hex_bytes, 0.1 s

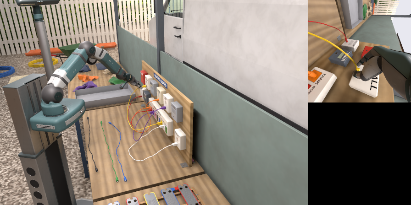R -134 679 1869, 75 65 12, -17 1 99, 9, tips 15 29 124, 16 65 126, 7 42 70. Base. Camera 964, -2 40 92, 100 4 0

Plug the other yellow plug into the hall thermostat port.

800800800800800800E8C80281C8008007E180080080B80F800800800
